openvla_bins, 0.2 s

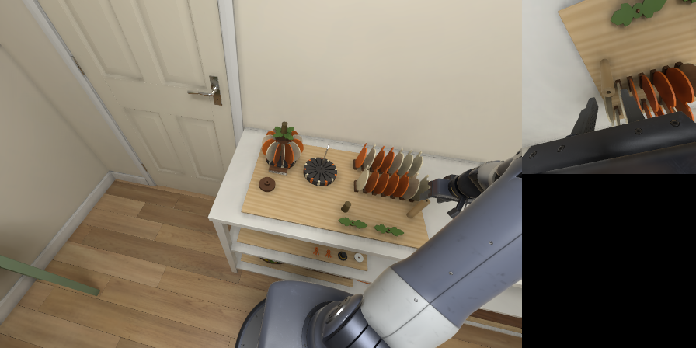R 563 79 729, 8 31 95, -97 -18 14, 41. Base. Camera 1589, 0 -62 -79

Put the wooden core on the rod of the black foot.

128 137 141 128 128 128 94 128 128 128
